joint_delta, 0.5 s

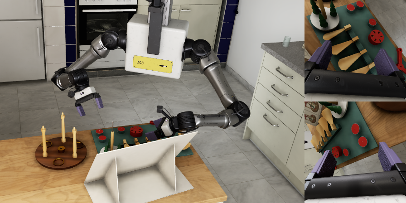R joints 6 45 -7 137 -117 81 46, 395 -231 133, 40 52 -75, 9 -84 -54, 94. L joints 45 40 -52 105 105 -67 127, 469 88 131, -16 -82 -55, -99 16 5, 94. Torso joints 472. Base. Camera 1898 264 1101, -86 -12 -50, -18 98 9

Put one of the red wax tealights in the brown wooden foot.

R708503253489456488595500 B500500500
